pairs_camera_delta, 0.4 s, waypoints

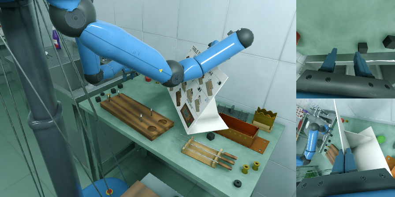R 269 -187 999, -41 19 89, 86 39 32, 7. L -141 -144 1478, -20 60 78, -87 25 -42, 46. Base. Camera 704, 0 -86 -51

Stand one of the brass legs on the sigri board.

R: position x=+1 y=+0 z=+1 rotation rx=+0.0 ry=-0.1 rz=+0.2 grip=-7 | L: position x=+100 y=-16 z=+24 rotation rx=+2.9 ry=+23.5 rz=+14.8 grip=-3 | base forward=+0 left=+0 turn_left=-0.1
